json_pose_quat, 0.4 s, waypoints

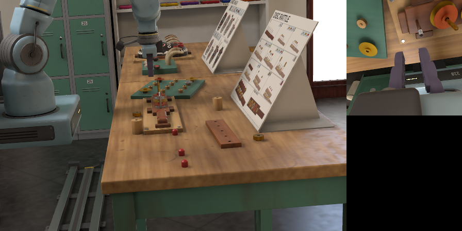R 421 113 99, 0 0 -100, 0 -100 0, 21. Base. Camera 392 -1677 405, 5 97 -25, 100 -7 -6
{"arm": {"position": [0.421, 0.113, 0.099], "rotation": [0.002, 1.000, -0.002, 0.001], "gripper": 0.021}, "base": [0.000, 0.000, 0.000]}

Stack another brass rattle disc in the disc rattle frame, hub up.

{"arm": {"position": [0.403, 0.206, 0.069], "rotation": [0.001, 1.000, -0.001, 0.000]}}
